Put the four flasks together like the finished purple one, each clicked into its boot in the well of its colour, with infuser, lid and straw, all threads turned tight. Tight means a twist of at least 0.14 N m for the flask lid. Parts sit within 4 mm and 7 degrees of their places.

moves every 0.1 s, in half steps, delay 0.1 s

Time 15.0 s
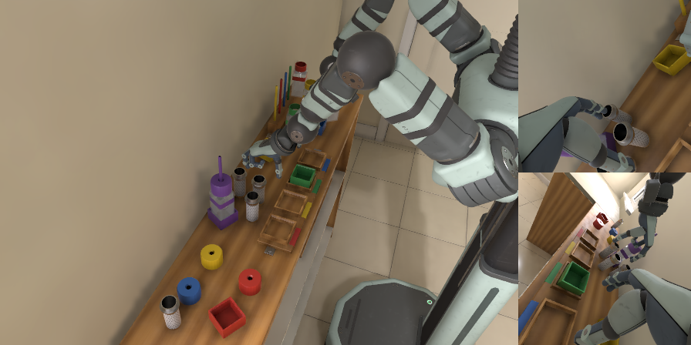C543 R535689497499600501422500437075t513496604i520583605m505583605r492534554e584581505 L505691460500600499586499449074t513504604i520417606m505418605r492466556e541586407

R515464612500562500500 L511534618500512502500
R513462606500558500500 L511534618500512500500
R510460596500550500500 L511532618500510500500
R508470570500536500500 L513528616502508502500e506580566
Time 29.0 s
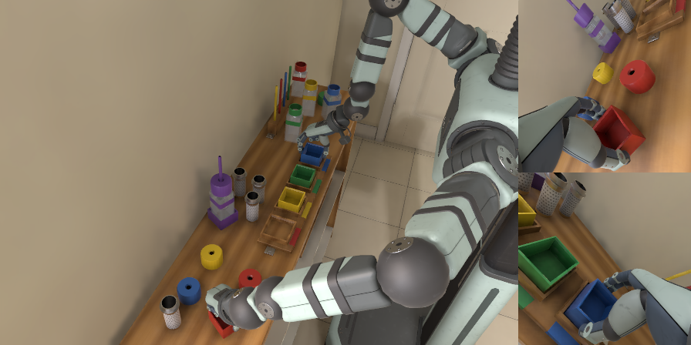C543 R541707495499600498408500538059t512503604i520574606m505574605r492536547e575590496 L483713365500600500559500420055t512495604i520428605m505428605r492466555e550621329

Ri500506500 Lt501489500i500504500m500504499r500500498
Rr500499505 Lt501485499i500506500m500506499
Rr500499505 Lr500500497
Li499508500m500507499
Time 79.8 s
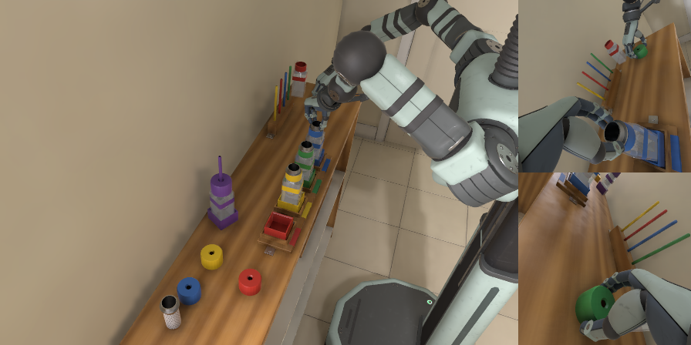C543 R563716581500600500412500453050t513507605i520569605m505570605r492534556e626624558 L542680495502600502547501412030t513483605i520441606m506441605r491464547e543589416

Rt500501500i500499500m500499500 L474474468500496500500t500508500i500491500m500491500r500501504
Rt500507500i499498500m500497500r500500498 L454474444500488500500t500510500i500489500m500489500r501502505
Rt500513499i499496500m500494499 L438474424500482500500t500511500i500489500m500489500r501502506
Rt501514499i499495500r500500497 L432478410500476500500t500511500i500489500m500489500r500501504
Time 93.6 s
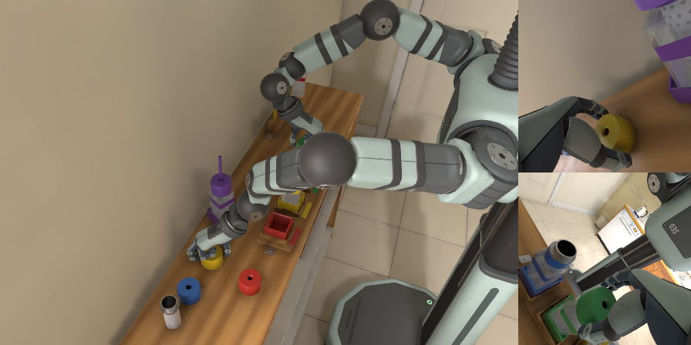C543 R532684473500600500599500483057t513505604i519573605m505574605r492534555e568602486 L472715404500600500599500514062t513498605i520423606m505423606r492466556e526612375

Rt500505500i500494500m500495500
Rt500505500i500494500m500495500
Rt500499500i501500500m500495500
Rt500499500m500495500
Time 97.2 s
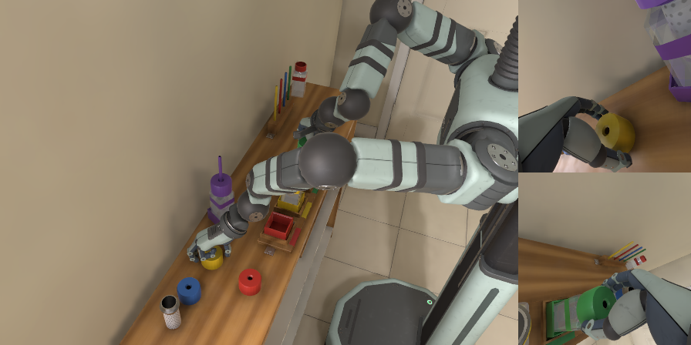C543 R532685472501600500475500597047t512509604i520567605m505568605r492536547e572595478 L472715404500600500599500514062t513498605i520423606m505423606r492466556e526612375

Rt499500500i500501500m500501500
R504496500500498502500t500499500
R504496500500482502500i500501500e506486502
R504496500500460500500t500499500m500501500e516470508
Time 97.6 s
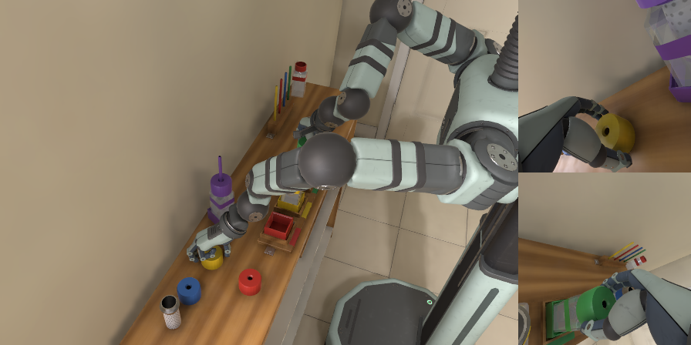C543 R532685472500600500473500596050t512507604i520569605m505570605r492536547e572594479 L472715404500600500599500514062t513498605i520423606m505423606r492466556e526612375

R504498500500436500500t500498500i500502500m500502500
R504500500500416500500t499494500i500507500m500506500r500499502
R504498502500408500500t500494500i499510500m500507500r500499504
R504498502500406500500t500497500i500506500r500499505
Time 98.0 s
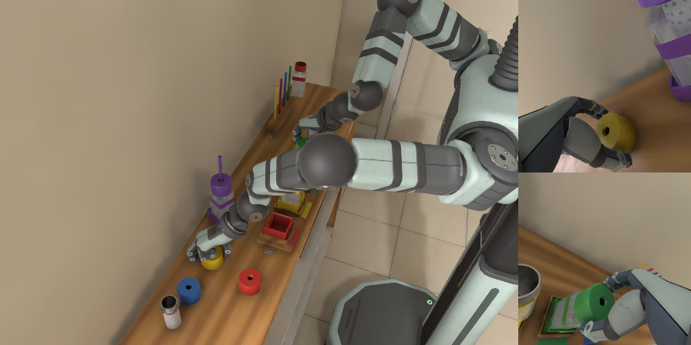C543 R532684472500600500428500570058t512503605i520574605m505573605r492535548e577586488 L473715404500600500599500514062t513498605i520423606m505423606r492466556e526612375

R504500500500408500500r500499505
R504500500500412500500i500499500r500499504
R502498502500446500500
hold
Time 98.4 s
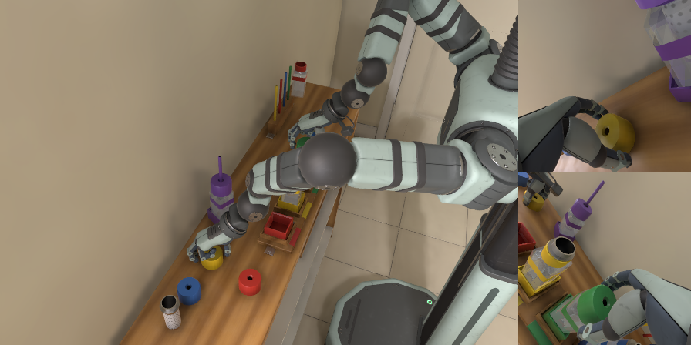C543 R532685472500600500401500513064t512501604i520577605m505577605r492534554e582584506 L472715405500600500599500514062t513498605i520423606m505423606r492466556e526612375

Rr500500501
R504498496500500500500
hold
Rt500502500i500498500m500498500
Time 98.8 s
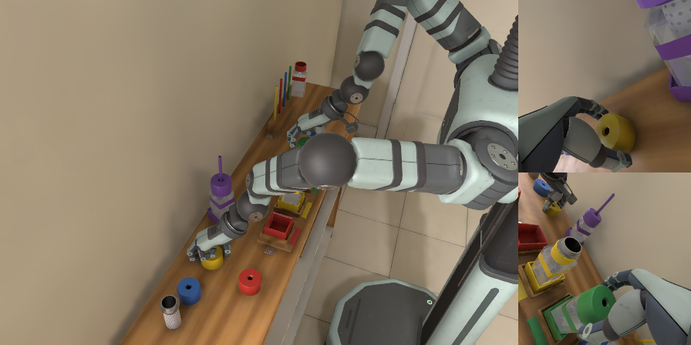C543 R532684472500600500400500510064t512501604i520577605m505577605r492533555e582584506 L472715404500600500599500514062t513498605i520423606m505423606r492466556e526612375

R502500504t500505500i500495500m500495500
Ri500495500
Rt500505500i500495500m500495500
Rt500505500i500495500m500495500
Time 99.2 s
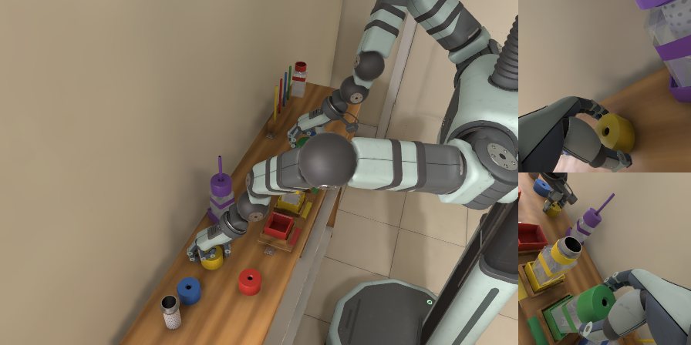C543 R532685472500600500400500510055t513506604i520572605m505573605r492533555e582584507 L472715405500600500599500514062t513498605i520423606m505423606r492466556e526612375

Ri500495500m500495500
Rt500504500i500495500m500498500
Rt500505500i500498500m500498500
Rt501517498i499493499m500493498r500501498
Rt502527495i499488498m500488497r500500497
R504498500500502500500t502529494i499486498m500486497
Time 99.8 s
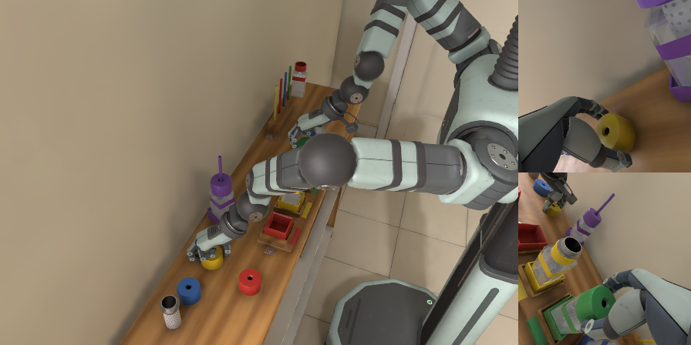C543 R532685472500600500400500510047t513510604i520568605m505569605r492534554e582584507 L472715404500600500599500514062t513498605i520423606m505423606r492466556e526612375

R504500500498518500500t502530493i499484498m500484497r500500498
R502500502498532500500m500484496r500500498
R502500500500536502500r500500498
R504500500500534502500r500500498
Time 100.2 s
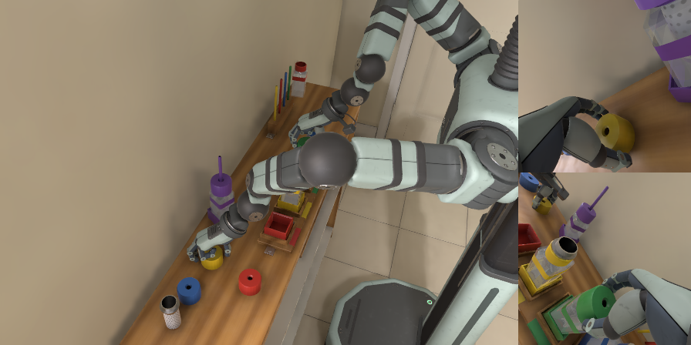C543 R532685472500600499403500525046t512510605i521568605m505569605r492534551e580584500 L472715404500600500599500514062t513498605i520423606m505423606r492466556e526612375

R504500500500534500500
R502500502500534500500t504530493r500500498
R504500502500532500500e486512472
R504502502500532500500
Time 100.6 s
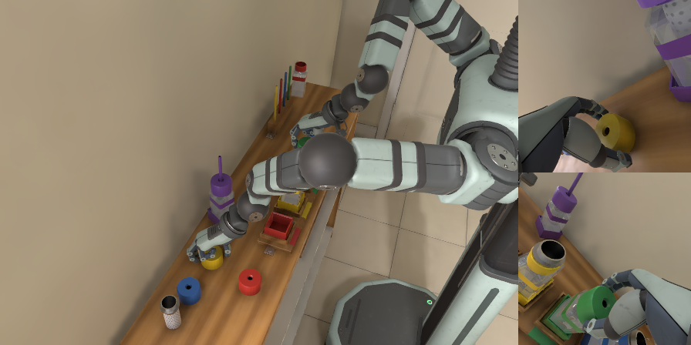C543 R532684472499600500413500549046t510510605i521567605m506569605r492534549e578585492 L472715404500600500599500514062t513498605i520423606m505423606r492466556e526612375

R504502502500532500500t506530493r500501499
R504500502500532500500
R504502502500524500500t508530493r500501499
R504502502500516500500
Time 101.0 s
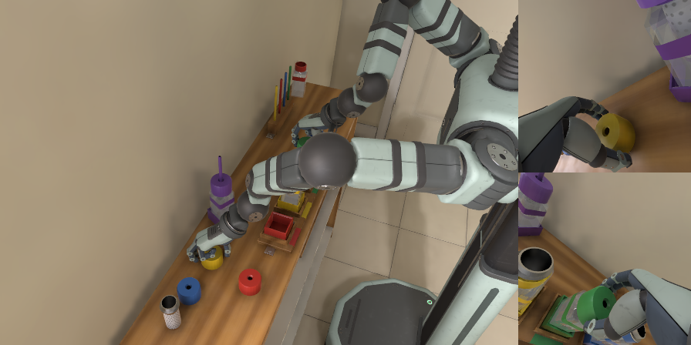C543 R532684472499600500426500567045t509510604i521567605m506569605r492535548e576586487 L472715404500600500599500514062t513498605i520423606m505423606r492466556e526612375

R504500502500512500500
R504500502500512500500t509530492i497486497r499501499
R504502500500512500500
R504500500500512500500
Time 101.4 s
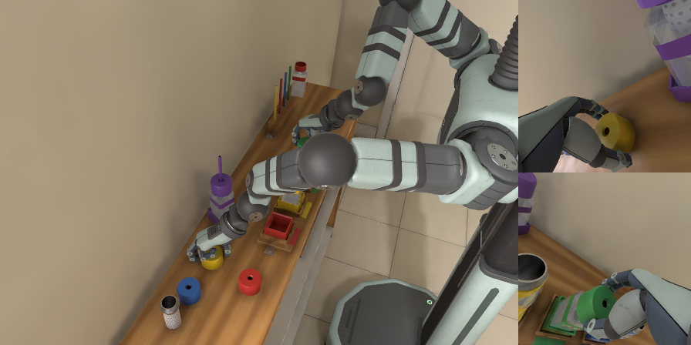C543 R532685472499600500432500573045t511510604i521567605m506569605r491536547e576587485 L472715404500600500599500514062t513498605i520423606m505423606r492466556e526612375

R504500502500512500500t509530493i497485498m498484496
R502500502500498500500
hold
Rt511530492
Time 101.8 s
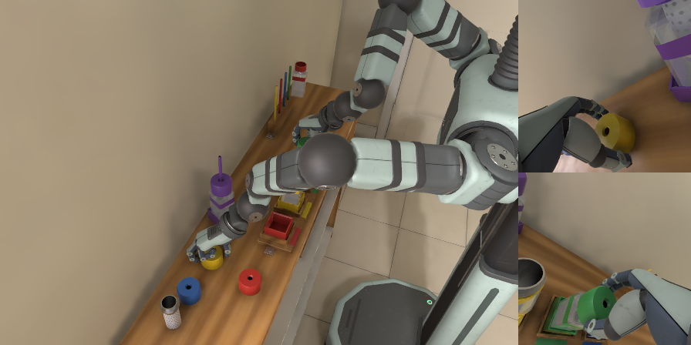C543 R532685472500600500433500574046t510510604i520567605m505569605r491536547e576587484 L472715404500600500599500514062t513498605i520423606m505423606r492466556e526612375

hold
hold
R504498502t507519497i498491499m500490498 Lt500499500i500501500m500503500
Rt501503500i500498500m500498500 Lt500496500i500503500m500505500
R504496502t500499500i500501500m500501500
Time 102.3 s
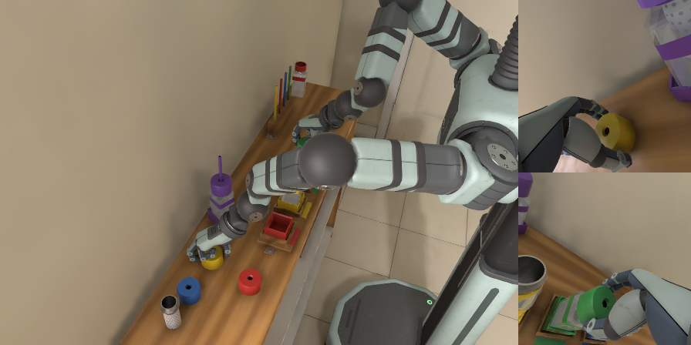C543 R532684472499600500433500574047t511510604i521568605m506570605r491536547e576587485 L472715404500600500599500514059t513497605i520425606m505426606r492466556e526612375

Lt500496500i500503500m500505500
R504496500t501500500i500501500 Lt500497500i500503500m500505500
R502492500t501500500i500501500m500501500 Lt500497500i500503500m500505500
R502476500t501496500i500504500m500504500 Lt500497500i500503500m500505500
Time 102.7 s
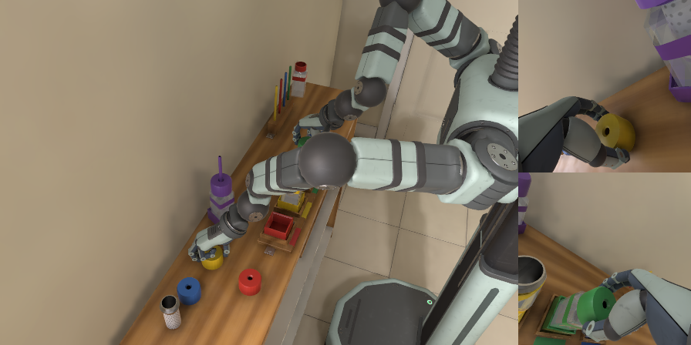C543 R532684472500600500433500575050t510508604i521570606m505571605r491536547e576587484 L472715404500600500599500514051t513494605i520428606m505431606r492466556e526612375

R504462504t501492500i499507500m500508500r500499503 Lt500501500i500504500m500500499
R510458520500502500500t501491500i499509500m500509500r500499504
R516464540500506500500t501495500i499506500m500505500r500500505 Li500504500
R520472572500510500500i500502500m500501500r501499505 Lt500501500i500505500
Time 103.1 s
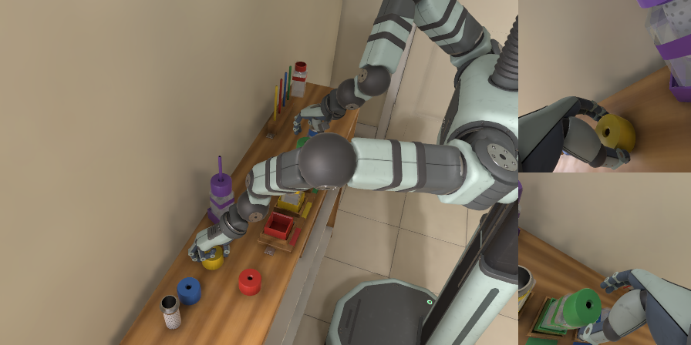C543 R533676476499600500435500576067t512500604i520578606m506580605r491535551e581581489 L473715404500600500599500514051t513495605i520432606m505431605r492466556e526612375

R522480600500512500500m500499500 Li500501500
R523490614500514500500t501501500m500498500r500499503 Lt500495500i500501499m500502500r500500499
R521498618500516500500e526502584 L502496502t501488500i500502499m500504500r500500497
R515504616500514500500r500500501 L502486500t501485499i500505499m500506499
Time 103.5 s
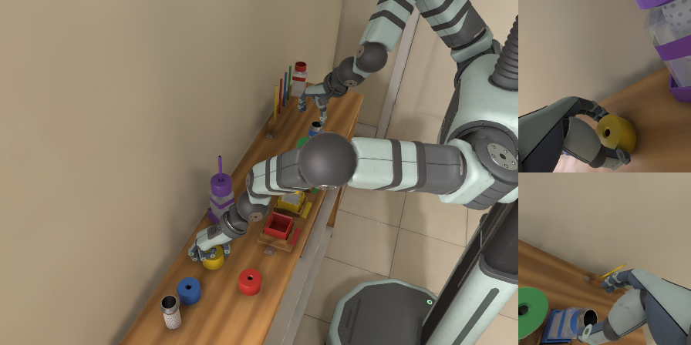C543 R538673499500600500443500582066t512500604i520578606m506578605r491534555e587578506 L472715405500600500599500514048t513493605i520433605m505432605r492466555e526612375

R513508616500512500500 L506474502t501488499
R511508618500512500500 L516460512500492500500t500488499i499508499m500507499r500500498
R509510616500512502500 L532448526500484500500t500488499r500500498
R507512618500512502500 L550432544500472500500m500507499r500500498
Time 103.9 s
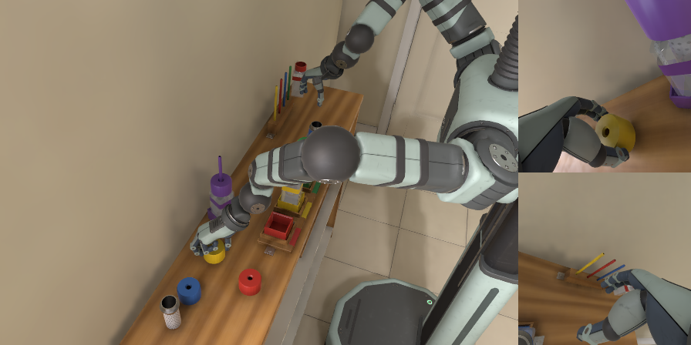C543 R539676524500600499451500587066t513501604i520578606m505578605r492534555e594581522 L476707407500600500598500519047t513492605i520433605m505433605r492466552e528607376

R505514620500512500500 L564418558500460500500r500500498
R503512618500512500500e524532556 L572412564500450500500
R503512618500510500500 L574414566500444500500r500500498e526450600
R503512618502510500500 L576416568500440500500e549438620
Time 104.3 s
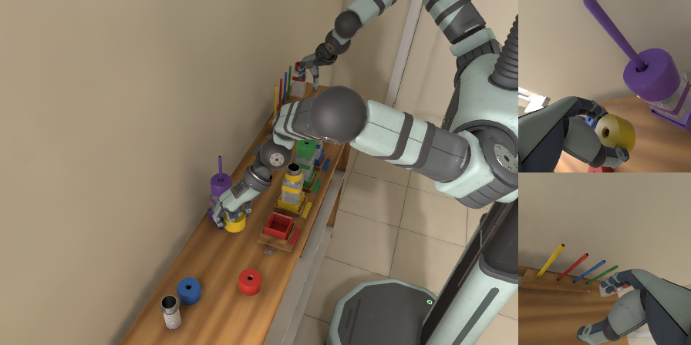C543 R540679550500600499459501591066t513501604i520578606m505578605r492534555e601587534 L490690420500600500586500551047t513493605i520433605m505433605r492466550e532596392

R501510616502510502500 L578418570500436500500e569436630
R501508614500510502500 L582428572500434500500t501487499r500499499e583446626
R501506614500508500500 L588442576502438500500e589462618
R499506610500508500500 L592462576502452498500e578484598
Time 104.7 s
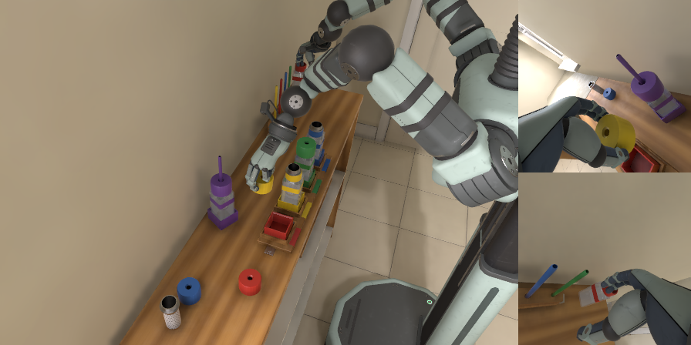C543 R540682576500600499465501594066t513501604i520578606m505578605r492534555e603594541 L507674435499600500553500584047t513493605i520433605m505433605r492465548e548583417

R499506604500508502500 L590480574500464498500e552508574
R498506580502506502500 L574498558500478498500t500487499r500499499
R498504552502504500500 L552508538
R498500522 L528508516502498498500
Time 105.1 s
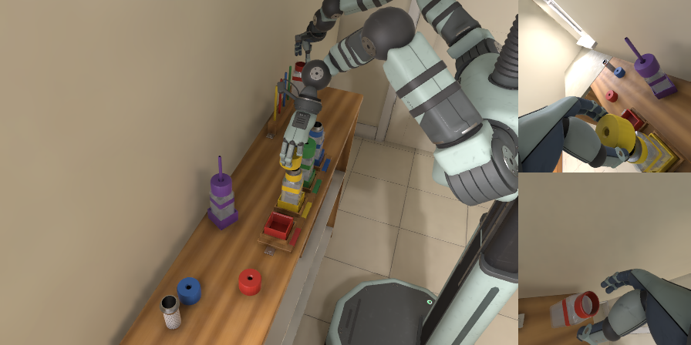C543 R539684595500600499469501595066t513501604i520578606m505578605r492534555e601600543 L523673449500600499538501593047t513493605i520433605m505433605r492464547e556585429

hold
L502498496500500500500
L502498496
hold
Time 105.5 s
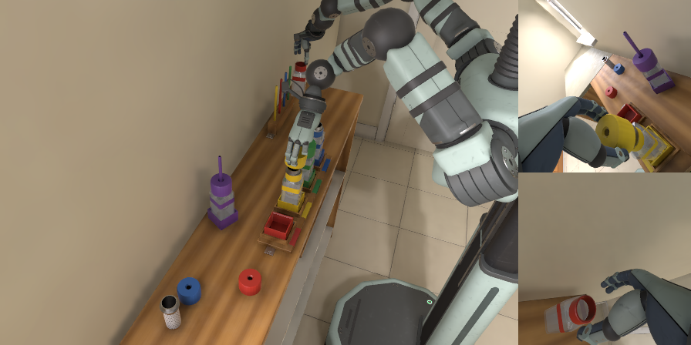C543 R539683596500600500469500595066t513501604i520578606m505578605r492534555e601601543 L524673449500600500537500593047t513493605i520433605m505433605r492464547e557585430

hold
R502498496
R500498492 L500500494
hold
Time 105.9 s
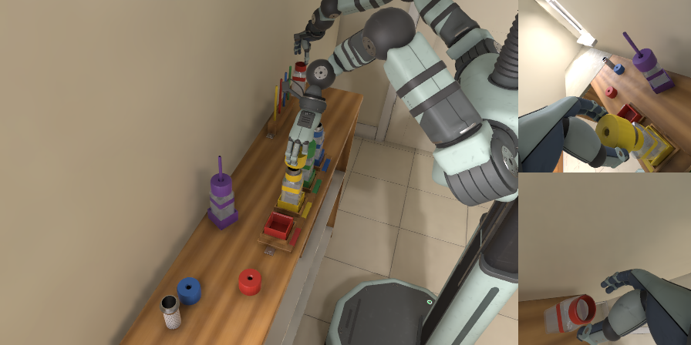C543 R539684596500600500470500595066t513501604i520578606m505578605r492534555e601601543 L524673449500600500537500593047t513493605i520433605m505433605r492464547e557585430

hold
hold
hold
R504510498t500504500i500498500m500497500 L502506496t501484498i499508499m500508498
R504524500500498500500t500505500i500496500m500495500 L500514492e498506504
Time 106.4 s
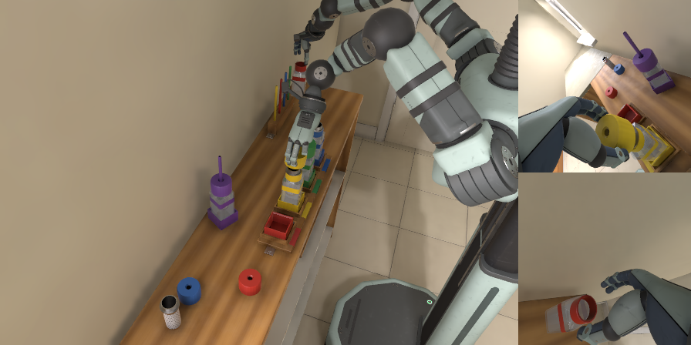C543 R539684595500600500470500595065t513501604i520578606m505578605r492534555e601601543 L523673449500600500537500593047t513493605i520433605m505433605r492464547e556585430

R502532498t500505500 L500520492e500506506
R500532498i500496500m500497500 L500520496e500510510
R502526496t500503500i499500500 L502524496e496516510
R502518496t500508500i500497500m500496499r500500499 L502524496e494518508
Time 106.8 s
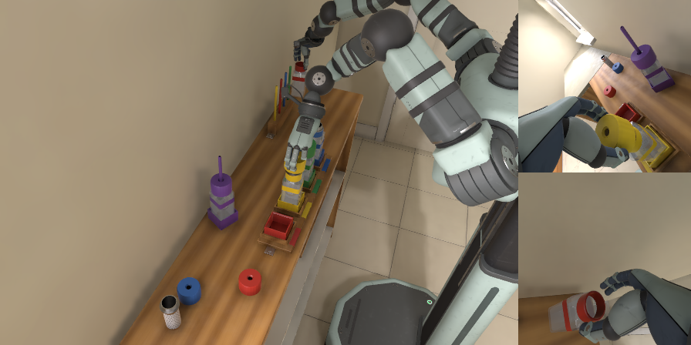C543 R539691596500600500469500595055t513506604i520574606m505573605r492534555e599605544 L523678448500600500537500593046t513492604i520433605m505433605r492464547e556587431

R502508496t500501500i500498500m500499500r500500501 L502516496e494514506
Rt500498500 L502510498502500500500e496510506
Rr500500501 L502512498
Rt500498500 L502512496
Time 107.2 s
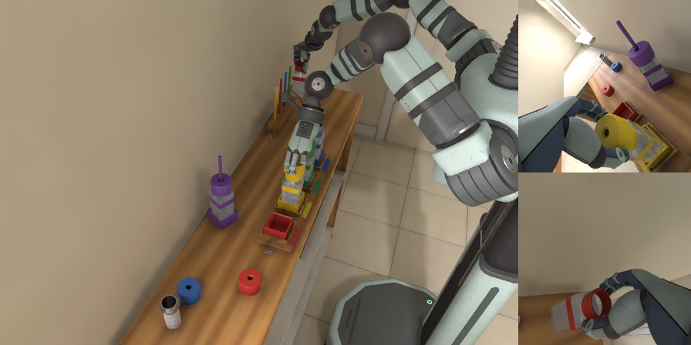C543 R540693596500600500469500595052t513508604i520572606m505572605r492534556e599606544 L523680448499600500537500593046t513493604i520434605m505434604r492464547e555588431

L500512498
L500514498
L502512496500508498500
L502510496500516498500
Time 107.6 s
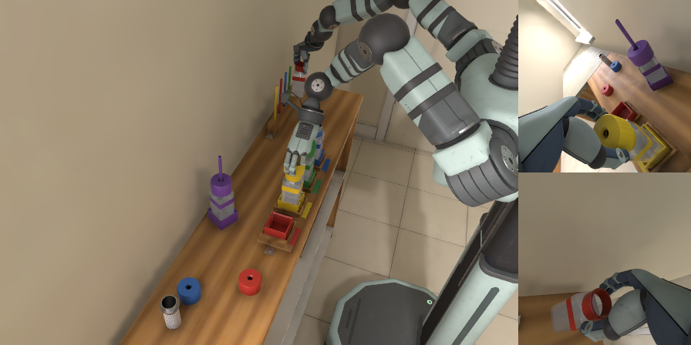C543 R540693596500600500469500595053t513507604i520572606m505572605r492534556e599606544 L523682448500600500538500593047t513493604i519434605m505434604r492464547e555589432

L502502498502518500500
L502498498502518500500
L502498496500518500500
L502500496500526500500e496496492
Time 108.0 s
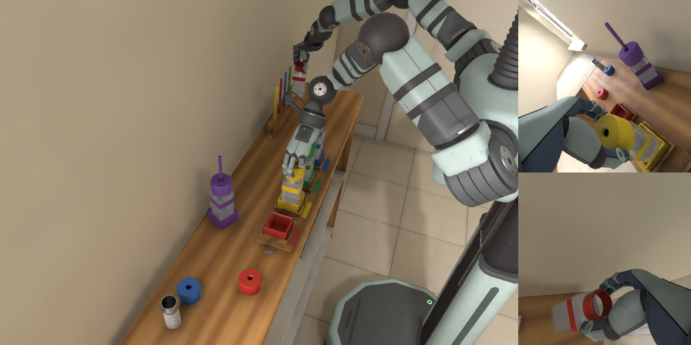C543 R539693595500600500469500595053t513507604i520572606m505572605r492534556e599606544 L523683448500600500550500587047t513493604i520434605m505434604r492464547e555587430

L500500498500560500500
L500500498500596500500
L502500496500612500500
L502500496500616500500t500483499e484466434
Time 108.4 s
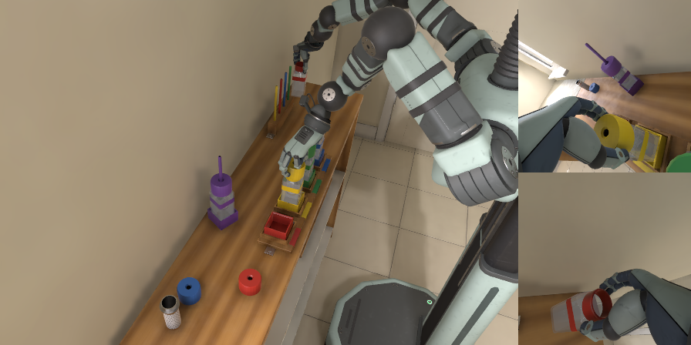C543 R539693596500600500469500595053t513507604i520572606m505572605r492534556e599606544 L523683448501600500588500548047t513493604i520434605m505434604r492464547e556580422

L500500498502610500500
L498500498502608502500e470480412
L498500498500600502500e486478424
L498498500500594502500e496480436
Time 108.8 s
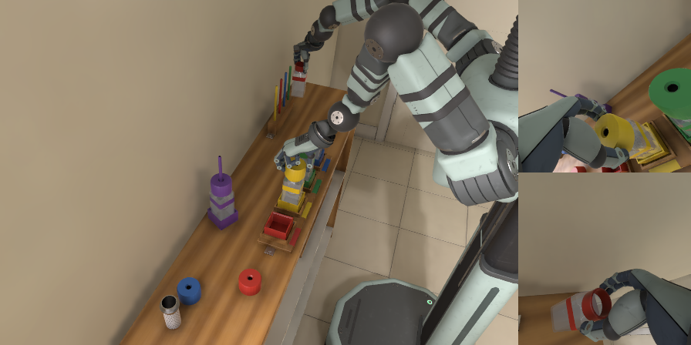C543 R539693595500600500469500595053t513507604i520572606m505572605r492534556e599606544 L523683448501600500595499468047t513493604i520434605m505433604r492464547e551574405

L498498500500592502500e494490444
L498498498502592502500e474510436
L498498498502594502500
L496498498502602502500
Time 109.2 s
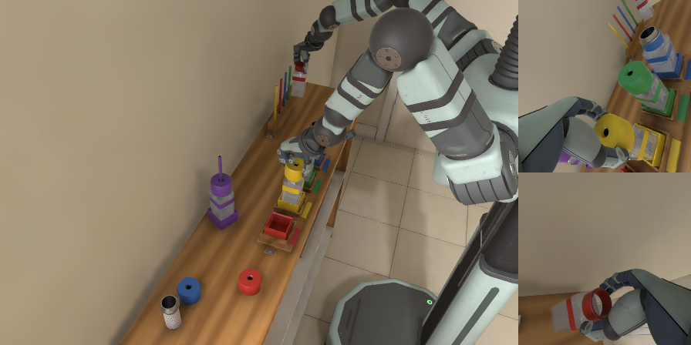C543 R540693596500600500469500595053t513507604i520572606m505572605r492534556e599606544 L524683449501600499553499415046t513493604i520434605m505433605r492464547e548575391

L498500498500612502500
L500500500500618502500
L502500500500618500500
L504500500500618500500
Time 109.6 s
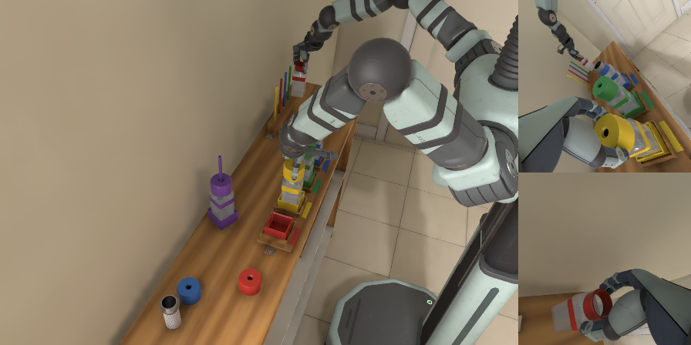C543 R539693595500600500469500595053t513507604i520572606m505572605r492534556e599606544 L523683449500600499473499404047t513493604i520434605m505433605r492464547e540582390

L504500498500618500500
L504500496500620500500
L506500496500620500500
L506500496500594500500
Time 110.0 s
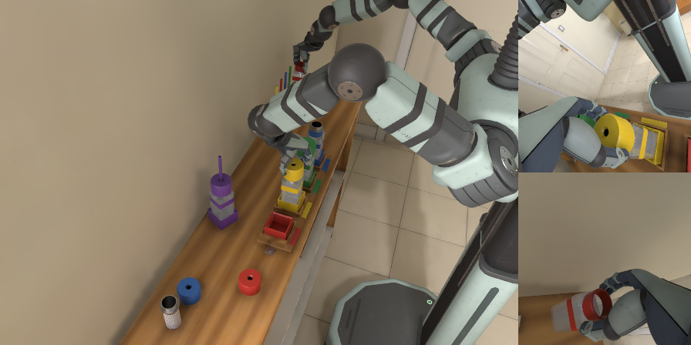C543 R539693595500600500469500595053t513507604i520572606m505572605r492534556e599606544 L523683449499600500408499461047t513493604i520434605m505433605r492464547e538590406

L504500496498560500500
L504500494498544500500
L502500494500538498500t499484498
L502500496500538498500
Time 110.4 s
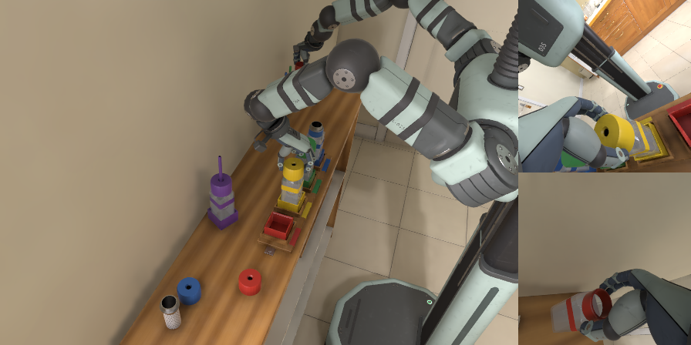C543 R540693596500600500469500595053t513507604i520572606m505572605r492534556e599606544 L524683449499600500400499507047t513493604i520434605m505433605r492464547e540593415

L502500498500538500500
L502500498500544500500
L504500496498550500500
L502500496498544500500
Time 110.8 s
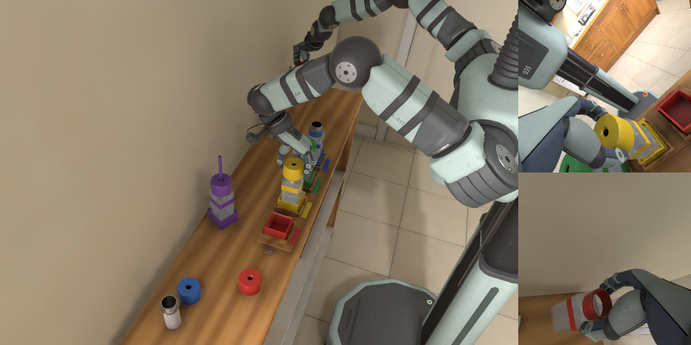C543 R539693596500600500469500595053t513507604i520572606m505572605r492534556e599606544 L523683449500600500407500537046t512493604i520434605m505433605r492464547e544594423

L502498496500532500500
L502500496500518498500
hold
hold
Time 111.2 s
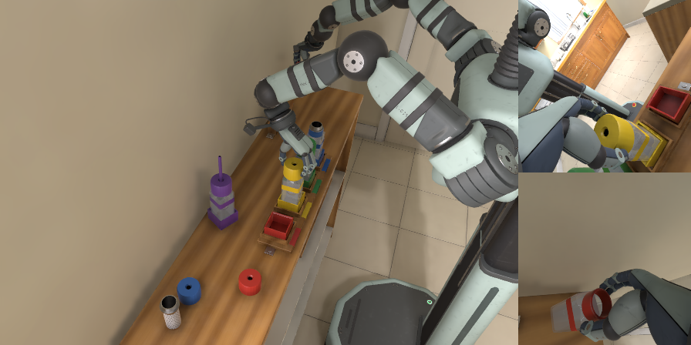C543 R540693596500600500469500595053t513507604i520572606m505572605r492534556e599606544 L524684449500600500417500556046t512493604i520434605m505433605r492464547e546595427

L502498496500500500500
hold
hold
hold
